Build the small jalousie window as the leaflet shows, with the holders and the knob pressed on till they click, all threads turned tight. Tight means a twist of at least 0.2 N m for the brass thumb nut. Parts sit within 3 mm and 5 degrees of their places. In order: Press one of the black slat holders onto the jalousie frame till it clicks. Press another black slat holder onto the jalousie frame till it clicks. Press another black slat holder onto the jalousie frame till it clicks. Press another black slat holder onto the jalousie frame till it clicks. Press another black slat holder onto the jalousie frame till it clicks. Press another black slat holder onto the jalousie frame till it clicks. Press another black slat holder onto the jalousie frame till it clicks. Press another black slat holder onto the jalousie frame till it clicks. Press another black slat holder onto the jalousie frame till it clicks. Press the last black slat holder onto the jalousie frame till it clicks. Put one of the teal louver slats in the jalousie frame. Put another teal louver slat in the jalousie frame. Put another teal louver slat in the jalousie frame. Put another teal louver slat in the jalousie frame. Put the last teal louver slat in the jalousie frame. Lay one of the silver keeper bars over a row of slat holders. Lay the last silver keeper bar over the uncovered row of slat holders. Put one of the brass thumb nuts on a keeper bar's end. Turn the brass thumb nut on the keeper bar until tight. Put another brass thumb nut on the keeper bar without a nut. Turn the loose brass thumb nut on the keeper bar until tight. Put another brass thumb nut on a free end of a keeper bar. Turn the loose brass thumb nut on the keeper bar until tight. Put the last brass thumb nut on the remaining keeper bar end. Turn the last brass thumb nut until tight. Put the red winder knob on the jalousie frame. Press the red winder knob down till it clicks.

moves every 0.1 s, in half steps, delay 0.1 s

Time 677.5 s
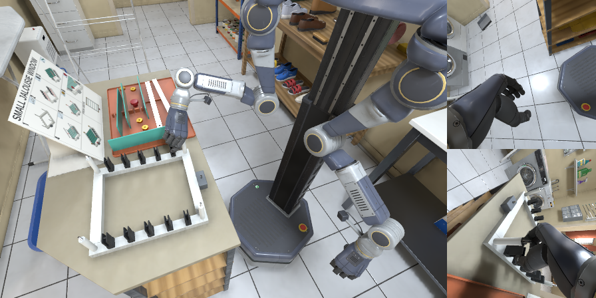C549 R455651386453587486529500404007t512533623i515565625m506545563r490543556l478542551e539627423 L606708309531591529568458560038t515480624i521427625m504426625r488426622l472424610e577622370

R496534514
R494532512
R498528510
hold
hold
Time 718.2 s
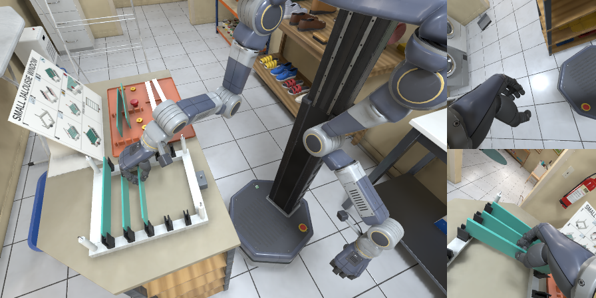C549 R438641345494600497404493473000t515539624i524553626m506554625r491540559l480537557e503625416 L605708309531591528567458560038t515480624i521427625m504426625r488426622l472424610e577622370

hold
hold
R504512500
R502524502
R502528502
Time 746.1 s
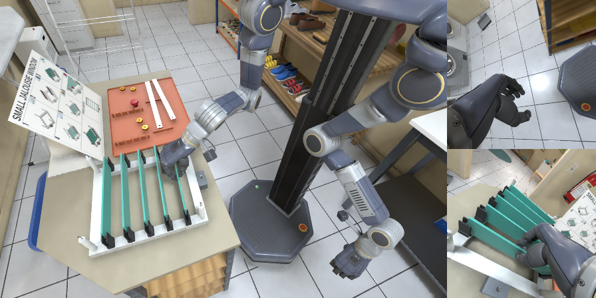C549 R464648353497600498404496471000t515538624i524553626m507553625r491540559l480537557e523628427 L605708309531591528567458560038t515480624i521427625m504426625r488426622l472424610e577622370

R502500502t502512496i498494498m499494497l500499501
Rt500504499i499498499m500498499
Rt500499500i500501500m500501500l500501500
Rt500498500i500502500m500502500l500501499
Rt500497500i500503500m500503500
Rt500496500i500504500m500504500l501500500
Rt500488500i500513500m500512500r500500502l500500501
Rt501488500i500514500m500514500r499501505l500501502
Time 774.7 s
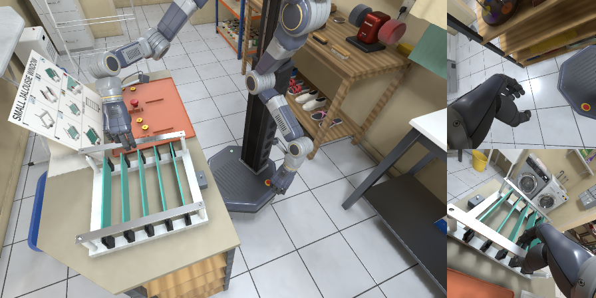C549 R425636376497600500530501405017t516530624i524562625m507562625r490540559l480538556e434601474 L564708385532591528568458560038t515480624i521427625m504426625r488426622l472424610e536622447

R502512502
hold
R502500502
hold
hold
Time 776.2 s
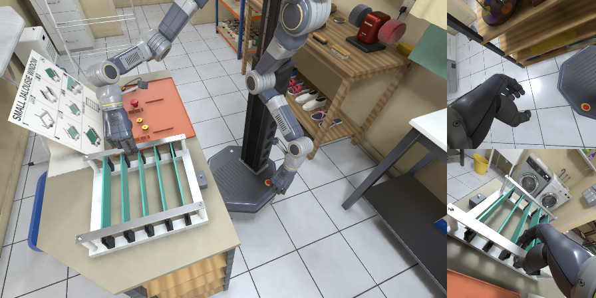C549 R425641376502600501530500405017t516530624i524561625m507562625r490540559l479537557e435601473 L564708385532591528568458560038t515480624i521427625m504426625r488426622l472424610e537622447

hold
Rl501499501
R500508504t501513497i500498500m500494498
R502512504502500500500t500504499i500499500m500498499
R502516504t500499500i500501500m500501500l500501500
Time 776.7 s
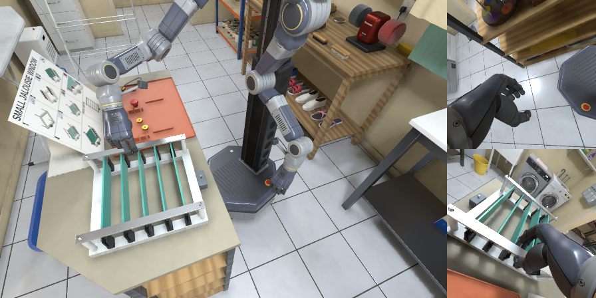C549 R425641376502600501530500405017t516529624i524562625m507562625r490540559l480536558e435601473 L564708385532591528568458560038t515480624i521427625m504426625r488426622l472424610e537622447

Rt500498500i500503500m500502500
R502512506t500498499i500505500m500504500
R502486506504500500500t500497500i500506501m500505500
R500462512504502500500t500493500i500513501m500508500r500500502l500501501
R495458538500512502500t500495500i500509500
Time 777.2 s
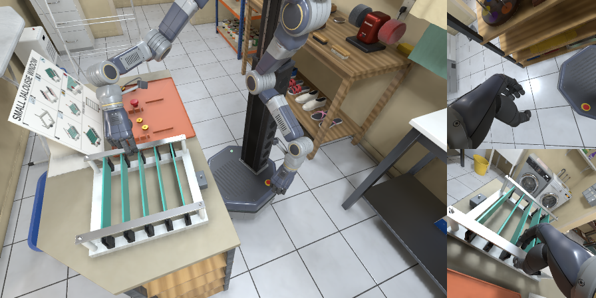C549 R425639377503600502530501405026t515525624i524566625m507566625r490540559l479537557e434601473 L564708385532591528568457560038t515480624i521427625m504426625r488426622l472424610e537622447

R492476574500522502500t500497500i500505500r500501504
R490508600500528502500m499502500r500500504l500501501
R486534608500530502500r500500504
R486546610500532500500
R486548608500532500500r500500502l500501501
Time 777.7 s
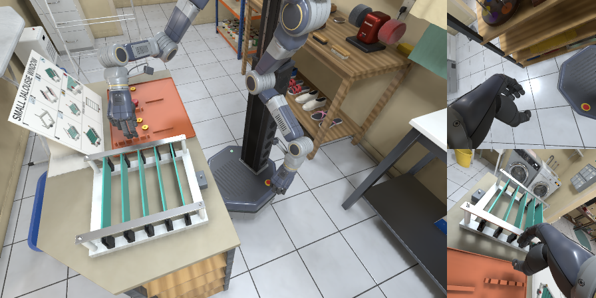C549 R422640399501600501507501400037t515521624i524573625m506572625r490540564l478538559e444616495 L564708385532591528568458560038t515480624i521427625m504426625r488426622l472424610e536622447

R488546604500532502500
R490544596502530502500e593542552
R494542572502520502500
R495538542502512502500
R496524518
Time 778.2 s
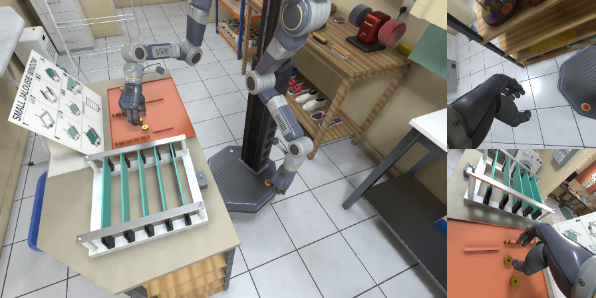C549 R419652423500600500482500402037t515521624i524573625m506572625r490540566l478539560e466626507 L564708385532591528568458560038t515480624i521427625m504426625r488426622l472424610e537622447

R500510506
hold
hold
hold
R502520502500520500500
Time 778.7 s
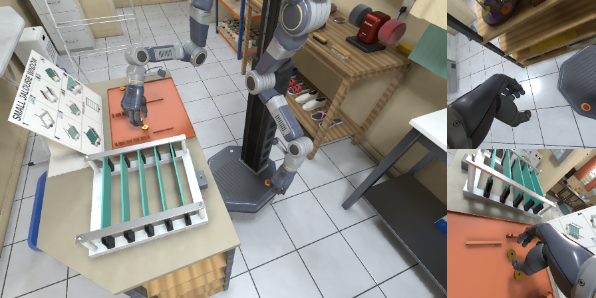C549 R418654424500600501480501402037t515521624i524573625m506572625r490540566l478539560e467626507 L564708385532591528568458560038t515480624i521427625m504426625r488426622l472424610e537622447

R502540502498536500500
R504548502498526500500
R502544502
R502528502
hold
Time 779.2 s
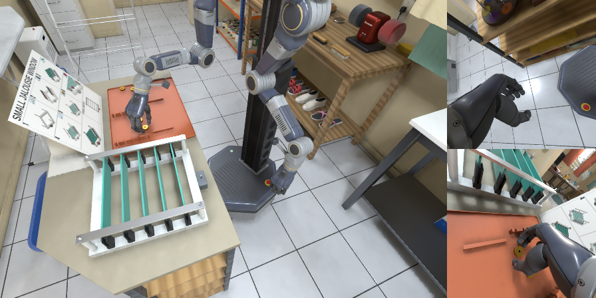C549 R418664425500600500463500407037t515521624i524573625m506572625r490540566l478539560e476628506 L564708385532591528568458560038t515480624i521427625m504426625r488426622l472424610e536622447

hold
Rt500504500i500495500m500496500
R500500500t500505500m500495500
Ri500494500
Rt500504500i500494500m500495500
Rt500504500i500494500m500495500
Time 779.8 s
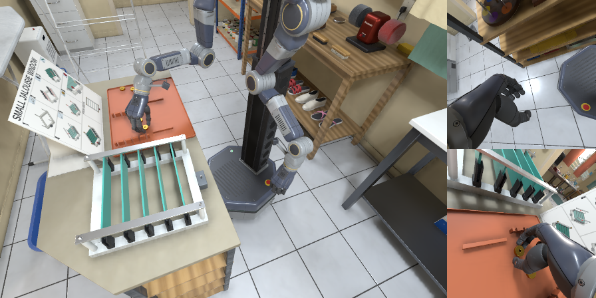C549 R418664424500600500463500407027t515525624i524567626m506567625r490540566l478539560e476628506 L564708385532591528568458560038t515480624i521427625m504426625r488426622l472424610e537622447

Rt500504500
Rt500502500i500498500m501500500
Rt501514496i499493497m500494497r500500499l501500499
Rt502527490i498486495m500488494r500500497l501500497
Rt503531487i497484494m499485493
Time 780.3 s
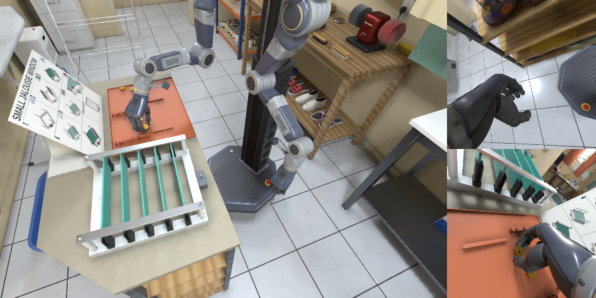C549 R418665425500600500464500407018t515530624i524563625m506563624r490540565l479539559e476628506 L564708385532591528568458560038t515480624i521427625m504426625r488426622l472424610e537622447

Rt503528489i497486495m499487494r500500497
Ri497485495m499486494r500500497l501500497
Rt503525490m500487495
Rt503523492i498486496m500488496r500500497
Rt502521493i498489496m500490496r500500497l500500498
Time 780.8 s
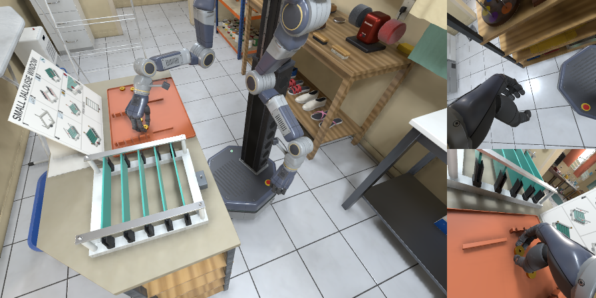C549 R418665425500600500464500407017t515531624i525562625m506563625r491540561l479539555e476628506 L564708385532591528568458560038t515480624i521427625m504426625r488426622l472424610e537622447

Rt502517494i498490497m500491497l500500498
Rt501513496i498492498m500494498r500501497l500500498
R504494500t501509498i498495499m500496499l500501498
R512472494t501508498
R524446483r499501499
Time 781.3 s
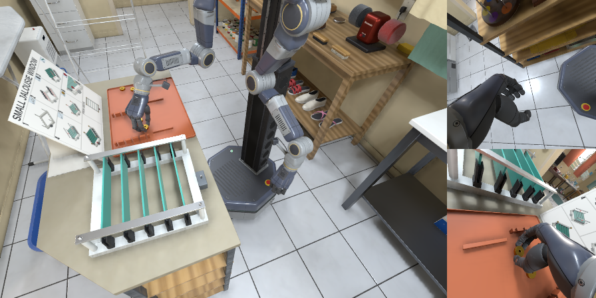C549 R419664424500600500463500407019t515529624i524563626m506563625r491541557l479540552e476628506 L564708385532591528568458560038t515480624i521427625m504426625r488426622l472424610e536622447

R551434463l500501499
R579436442i499495498r499502499
R593438434500502500500m500495498
R592436432t501511497i499494498l500501500e437486471
R593436434t501513496i499493498m500494497e425480456
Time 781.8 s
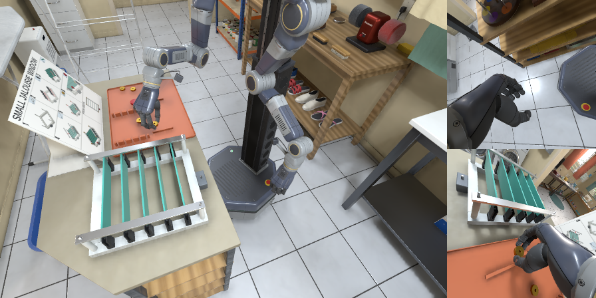C549 R437647411500600500463500407019t515529624i524563625m506563625r490542556l478541551e470627503 L564708385532591528568458560038t515480624i521427625m504426625r488426622l472424610e536622447

R591438434t502516496i499491498m500493497r500501500
R589438434t502516495i498491497m500492497
R585442438t502517495i498490497m500492497
R569462452t501516495i498491497
R549482469t501515495i498492497m500493497
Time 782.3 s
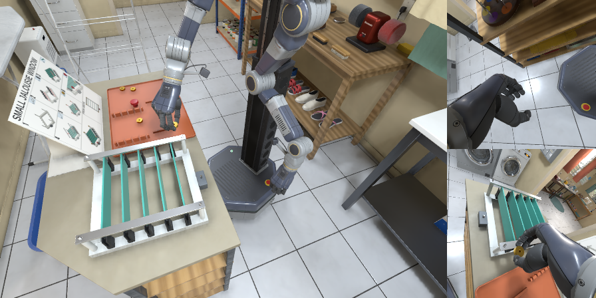C549 R461630392500600500463500407018t516530624i524562625m506563625r490543556l478542551e452618482 L564708385532591528568458560038t515480624i521427625m504426625r488426622l472424610e536622447

R524494485t501514496
R506498498i498493498m500494498
Rt501515496i499492498
Rt501516495i499491497m500493497
hold
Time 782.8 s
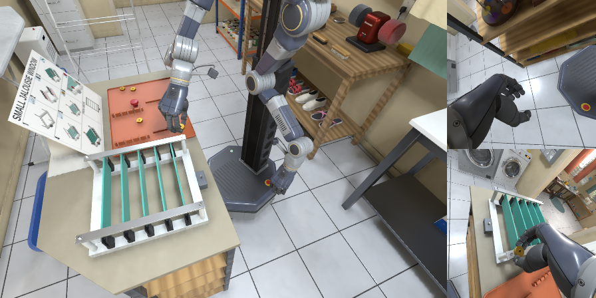C549 R464630390500600500463500407018t516530624i524563625m506563625r490543556l478542551e452617479 L564708385532591528568458560038t515480624i521427625m504426625r488426622l472424610e536622447

R502498502500502500500t501514496i498492497
hold
hold
Rt502515495
hold
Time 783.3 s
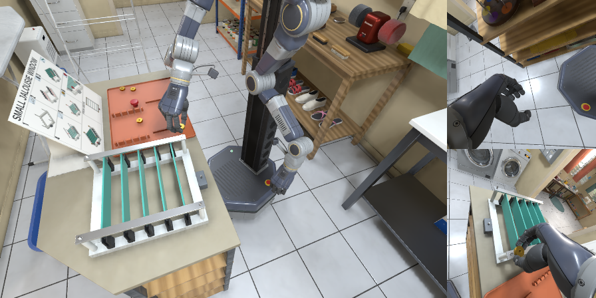C549 R465629390500600500462500408018t515530624i524562625m506563625r490543556l478542551e452617479 L564708385532591528568458560038t515480624i521427625m504426625r488426622l472424610e536622447

R500500502t502517495i498491497
R498500502t501518495m500492497
Rt501519494i498490497m500491497
hold
Rt501518494
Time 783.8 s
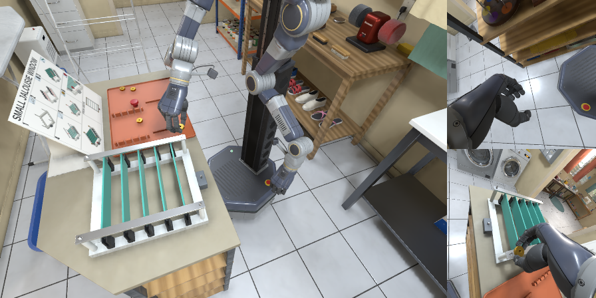C549 R464630390500600500462500408018t516530624i524563625m506563625r490543556l478542551e452617479 L564708385532591528568458560038t515480624i521427625m504426625r488426622l472424610e536622447

Rt501516495i499491497m500492496
R502508502t501515496i499492498m500493497
R504522502500498502500t501514496
R504530502t501513496i498493498
R504526500m500494498
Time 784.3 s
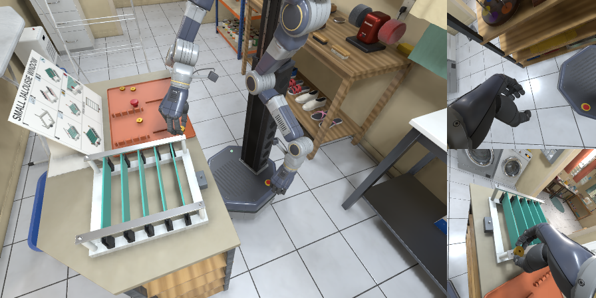C549 R465634390500600500463500407018t515529624i524562625m506563625r490543556l478542551e453618481 L564708385532591528568458560038t515480624i521427625m504426625r488426622l472424610e536622447

R502520502t501512497
R502516502i499494498m500495498
R502510502
R500508502
R500508502t502515496i499493498m500494498
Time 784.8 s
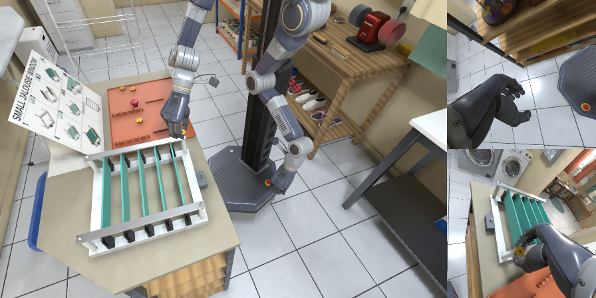C549 R465637390499600500463499407018t515529624i524562625m506562624r490543556l478542551e454619482 L564708385532591528568458560038t515480624i521427625m504426625r488426622l472424610e536622447

Rt502516495
Rt502517495i498493498
R502506502
R500502502m499494498
R500500500m499493498
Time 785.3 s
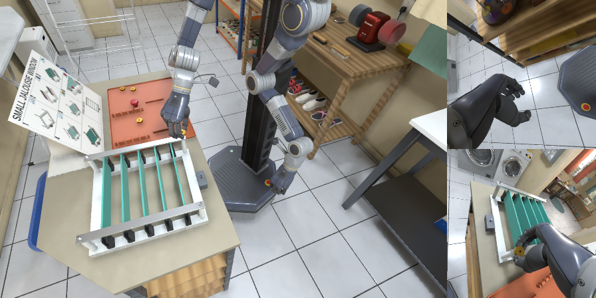C549 R465637390499600500463500407018t516529624i524562625m506562624r490543556l478542551e454619482 L564708385532591528568458560038t515480624i521427625m504426625r488426622l472424610e536622447

R502500500i499492498
R504500502
R504498504t501515495
Rt501513496i498492497m501494497
Rt501511497i498493498
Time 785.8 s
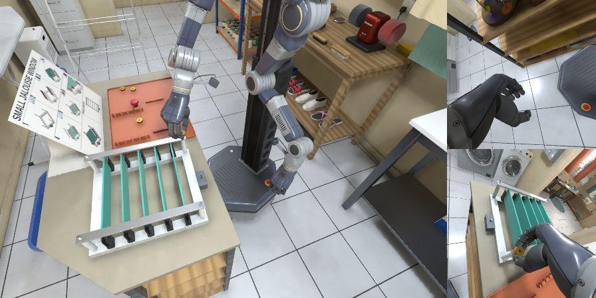C549 R465637390499600500463500407018t515530624i525563626m505563625r490543556l478542551e454619482 L564708385532591528568458560038t515480624i521427625m504426625r488426622l472424610e536622447

Rt501510498m500494498
Rt501511497m500494498
R502498504t501512497
R502500504t501511497
R502502504i499493498
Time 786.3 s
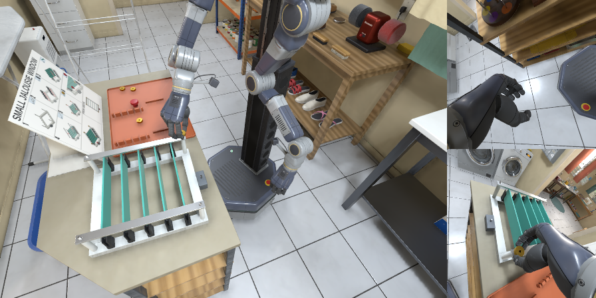C549 R465637390500600500463500407018t515530624i524563626m506563625r490543556l478542551e454619482 L564708385532591528568458560038t515480624i521427625m504426625r488426622l472424610e536622447

R502504504
R502504502t502509497i499494498
R502504502
Rm500495498
Rt502512497i498493498m500494498
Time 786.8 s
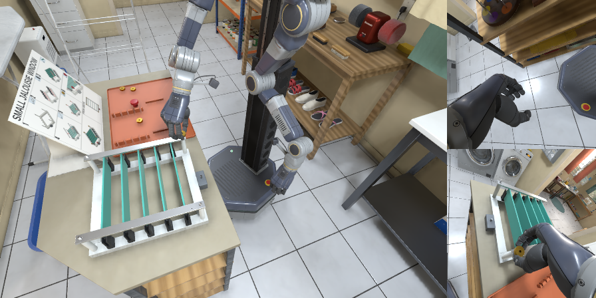C549 R465638390499600500463500407019t515530624i524563625m506563625r490543556l478542551e455620482 L564708385532591528568458560038t515480624i521427625m504426625r488426622l472424610e536622447

Rt502516495i498491497m500491496
Rt502519494i498490496m500490496
Rt501509497i499495498m500495498
R502500504t500499500i500501500m500500501
Rt500498500i500502500m500502500
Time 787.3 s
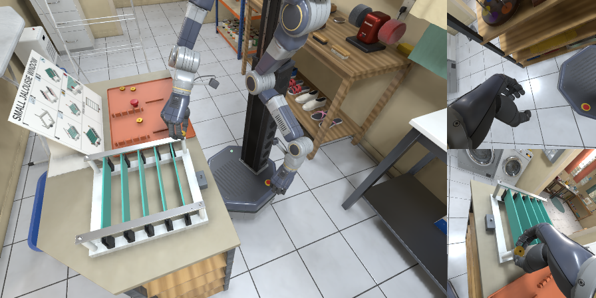C549 R465638390500600500463500407019t515530624i524563625m506564625r490543556l478542551e455620482 L564708385532591528568458560038t515480624i521427625m504426625r488426622l472424610e536622447

Rt500497500i500503500m500503500
Rt500497500
hold
R500496502t501500500i500501500
R500490502e490494496
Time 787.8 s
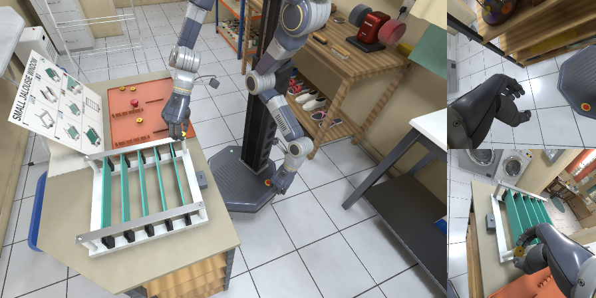C549 R465638390500600500463500407026t515526624i524566625m506567625r490543556l478542551e455620482 L564708385532591528568458560038t515480624i521427625m504426625r488426622l472424610e536622447

R500484502t500501500
R500480502
R502480502506478498500t500499500i500502500m500501500r500498503l501498502
R500488504520438496500r500497504l500499503
R496494504530410497500t500499501r500498507l501498506
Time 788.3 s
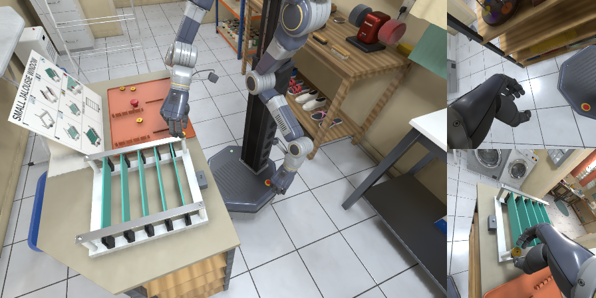C549 R465634390500600507483507402027t515526624i524568625m506568625r490541558l478540553e449616479 L564708385532591528568458560038t515480624i521427625m504426625r488426622l472424610e536622447

R496494504532400501500i499500500l500500504
R496492504532398507500r500500504
R498494504530400511500r500500502l500500502
R498494502526400517500r500500502
R496496500523400523500r500500502e489434438
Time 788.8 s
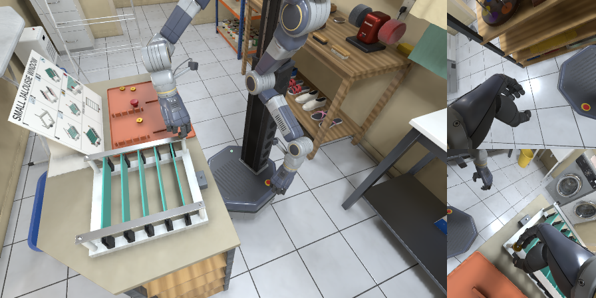C549 R463632392473593526565537434027t515526625i523568625m506568625r490540564l478540558e439599463 L564708385532591528568458560038t515480624i521427625m504426625r488426622l472424610e536622447

R496496498514400520500l500500501
R496498498506400510500
R498500498500398502500
R500500496500398498500l501499501
R502500496500400500500
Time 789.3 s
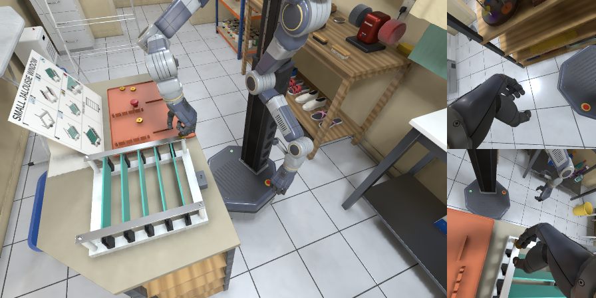C549 R461632389454588492587547515027t515526625i523568625m506568625r490540566l478540559e438589455 L564708385532591528568458560038t515480624i521427625m504426625r488426622l472424610e536622447

R504500496500400500500e496476488
R504500496500400500500
R504500496500400500500
R504504498500422498500
R502508500500462498500
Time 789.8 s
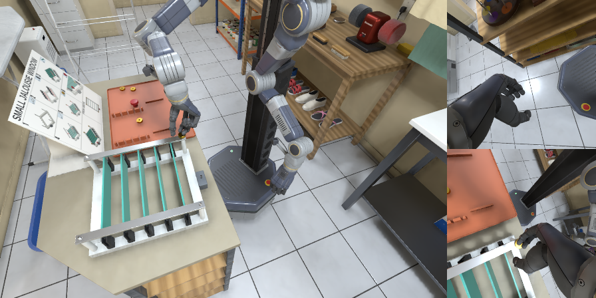C549 R463632386477588459543547577027t515526625i523568625m506568625r490540566l479539560e437584452 L564708385532591528568458560038t515480624i521427625m504426625r488426622l472424610e537622447

R500512502500496500500
R500514502500514502500
R498514502500542500500
R494512502500580500500i501503501m501502501e502516508
R494510504498606500500i501505502m501504502e500520510
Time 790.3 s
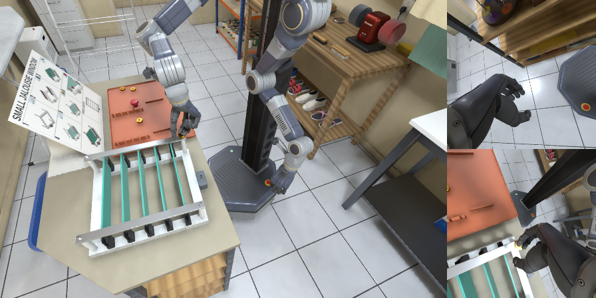C549 R463634387467589467563546563024t515526625i523564624m506565624r490540566l479539560e438586453 L564708385532591528568458560038t515480624i521427625m504426625r488426622l472424610e537622447

R492510506498614502500i501507502e500524516
R494510508500614502500m500505503
R494510510500614502500i501509502m500506503
R496510512500614502500i502510502m500507503
R498510512500616502500
